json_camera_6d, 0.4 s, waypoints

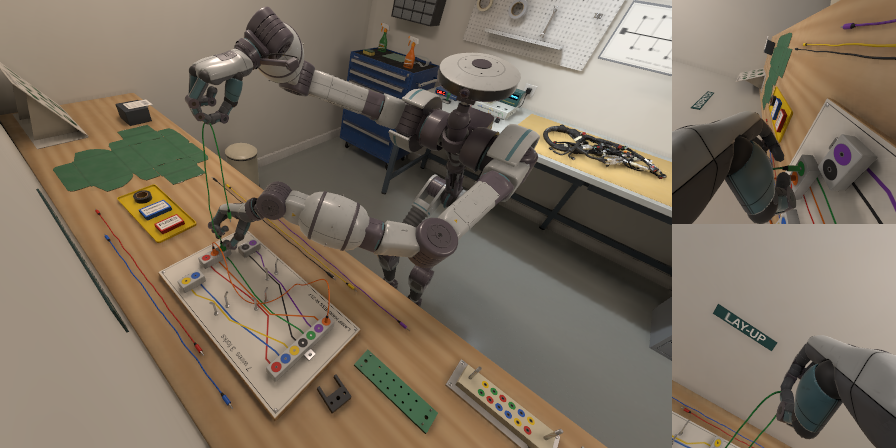R -287 -224 670, -39 85 36, -57 9 -82, 0, tips 24 50 134, 28 64 135, 9 55 78. L -356 55 924, -54 82 18, 72 56 -42, 10, tips 24 -37 133, 26 -79 135, 9 -54 93. Base. Camera 777, 11 -73 -67
{"right": {"position": [-0.287, -0.224, 0.670], "rotation": [0.727, 0.522, -0.447, -0.568, 0.090, -0.818], "gripper": 0.000, "thumb": [0.024, 0.050, 0.134], "index": [0.028, 0.064, 0.135], "middle": [0.009, 0.055, 0.078]}, "left": {"position": [-0.356, 0.055, 0.924], "rotation": [0.446, 0.092, 0.890, 0.715, 0.561, -0.416], "gripper": 0.010, "thumb": [0.024, -0.037, 0.133], "index": [0.026, -0.079, 0.135], "middle": [0.009, -0.054, 0.093]}, "base": [0.000, 0.000, 0.000]}

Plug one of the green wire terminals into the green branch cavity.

{"right": {"position": [-0.287, -0.224, 0.670], "rotation": [0.720, 0.522, -0.457, -0.580, 0.091, -0.810], "gripper": 0.001, "thumb": [0.028, 0.071, 0.120], "index": [0.033, 0.045, 0.121], "middle": [0.009, 0.056, 0.078]}, "left": {"position": [-0.355, 0.055, 0.924], "rotation": [0.446, 0.092, 0.890, 0.715, 0.561, -0.416], "gripper": 0.003, "thumb": [0.024, -0.042, 0.133], "index": [0.026, -0.075, 0.135], "middle": [0.009, -0.054, 0.093]}, "base": [0.000, 0.000, 0.000]}
